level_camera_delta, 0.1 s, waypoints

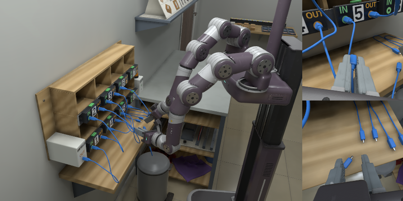R 12 825 1285, -54 74 40, 46 -14 87, 33. L -40 808 1139, -71 14 69, 70 30 65, 12. Base. Camera 902, 2 48 88, 100 -3 0

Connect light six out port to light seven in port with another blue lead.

R505514475480549498509 L500500501499500501488 B500499500
